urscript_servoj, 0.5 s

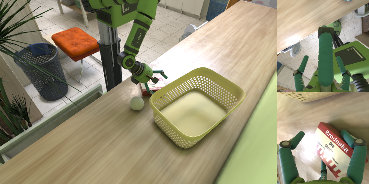R joints 110 -18 146 116 118 75 -127, 477 -179 937, 41 54 -74, 46 -82 -34, 102. L joints 154 23 -111 91 -32 99 -118, 345 76 1343, 0 0 -100, 0 -100 0, 102. Torso joints 789. Camera 807 -702 1533, -45 51 -73, 74 67 2
servoj([1.9275, -0.3220, 2.5549, 2.0320, 2.0584, 1.3086, -2.2120]) # right
rq_move(1) # right
servoj([2.6958, 0.4041, -1.9304, 1.5930, -0.5667, 1.7329, -2.0656]) # left
rq_move(0) # left
set_torso([0.789])

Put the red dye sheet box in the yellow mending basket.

servoj([1.9470, -0.3254, 2.5479, 2.0443, 2.0434, 1.3133, -2.2034]) # right
rq_move(28) # right
